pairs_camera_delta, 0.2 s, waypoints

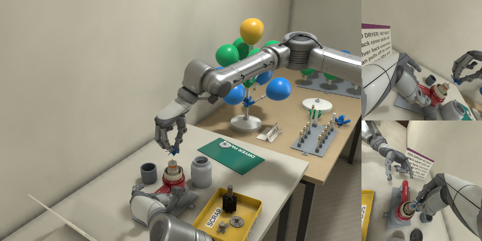R -25 78 981, 4 89 46, -91 23 -35, 6, tips 17 38 134, 25 59 135, 6 62 136, -11 46 60. L -65 193 896, 28 -12 95, 96 10 -27, 55, tips 11 -2 134, 16 -100 135, 6 -47 80, -11 -44 71. Base. Camera 735, -4 -89 -46

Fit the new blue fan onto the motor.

R: position x=-1 y=+14 z=+5 rotation rx=+0.0 ry=+0.0 rz=+0.5 grip=-6 thumb thumb_x=+0 thumb_y=+8 thumb_z=-2 index index_x=-1 index_y=-3 index_z=-2 middle middle_x=+0 middle_y=-5 middle_z=-2 ring ring_x=+0 ring_y=+0 ring_z=+1 | L: position x=+1 y=+0 z=+0 rotation rx=-0.3 ry=-0.1 rz=+0.2 grip=+1 thumb thumb_x=+0 thumb_y=+0 thumb_z=+0 index index_x=+0 index_y=+0 index_z=+0 middle middle_x=+0 middle_y=+0 middle_z=-1 ring ring_x=+0 ring_y=+0 ring_z=-1 | base forward=+0 left=+0 turn_left=+0.0
